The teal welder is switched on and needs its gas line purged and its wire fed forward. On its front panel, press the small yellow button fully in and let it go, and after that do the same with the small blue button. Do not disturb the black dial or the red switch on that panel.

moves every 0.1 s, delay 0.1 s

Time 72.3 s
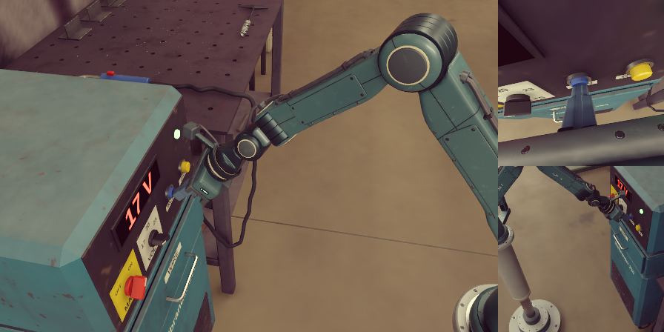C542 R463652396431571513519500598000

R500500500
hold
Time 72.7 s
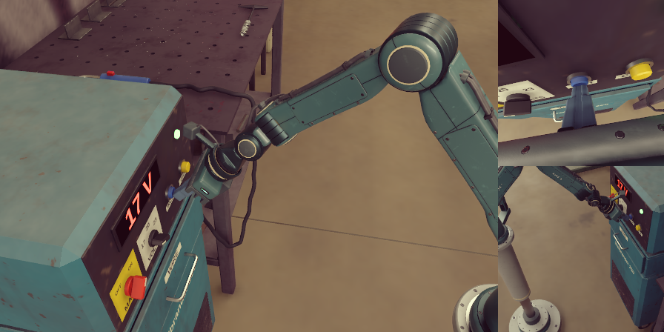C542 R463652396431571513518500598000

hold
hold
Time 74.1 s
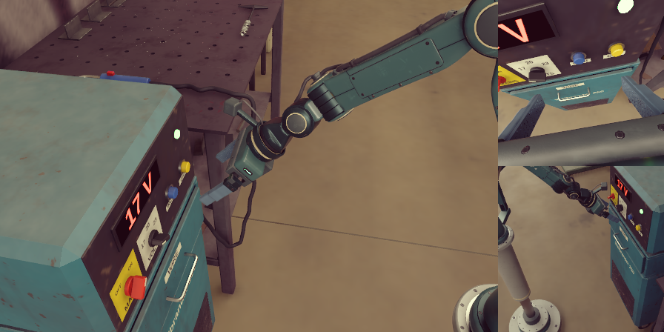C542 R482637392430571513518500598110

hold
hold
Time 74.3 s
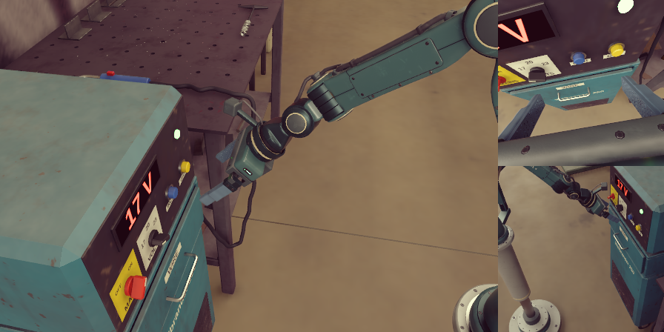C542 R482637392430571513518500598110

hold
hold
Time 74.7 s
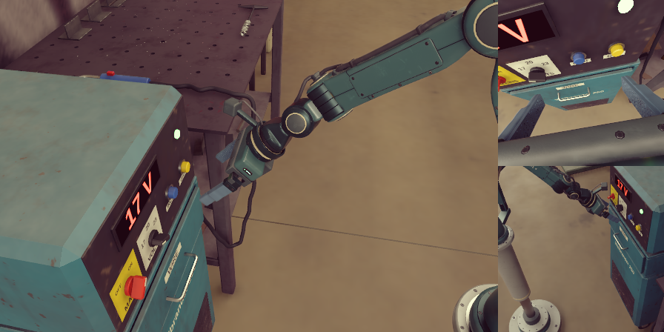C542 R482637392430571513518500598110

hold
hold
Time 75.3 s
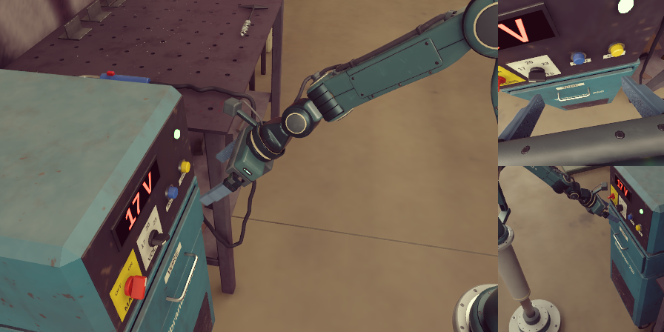C542 R482637392430571513518500598110

done
